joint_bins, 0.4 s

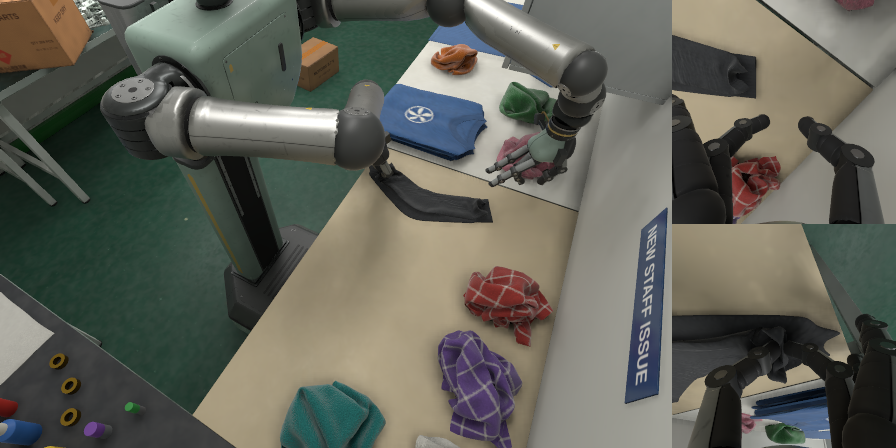R joints 88 -17 -112 100 -58 -21 51, 324 214 798, 16 28 -95, -89 46 -1, 0, tips 0 -12 143, 23 78 145, 0 6 144, -23 78 145. L joints 102 10 -131 40 -72 37 -31, 708 241 924, -1 0 -100, 89 46 0, 29, tips 0 24 145, 23 -100 132, 0 -23 147, -23 -102 129. Torso joints 706. Base. Camera 608 -506 1592, -32 49 -81, 87 49 -4

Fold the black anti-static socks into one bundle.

133 132 134 133 124 131 130 0 128 128 128 128 128 128 128 128 128 128 128 128 128 128 128 128 128 128 128 60 128 128 128 128 128 128 128 128 128 128 128 128 128 128 128 128
